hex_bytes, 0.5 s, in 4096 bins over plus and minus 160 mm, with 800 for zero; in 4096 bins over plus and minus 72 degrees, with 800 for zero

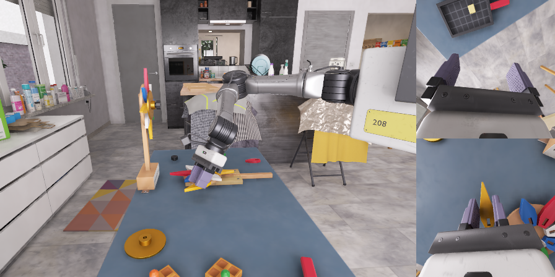R -34 341 656, -45 83 -32, -58 0 81, 28. L 308 110 203, -24 95 20, 60 -2 80, 94. Base. Camera 1159, 0 30 95, 100 1 0

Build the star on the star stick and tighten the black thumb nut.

78C8AA75994C7FA61BFFD800800800800800800000800800800
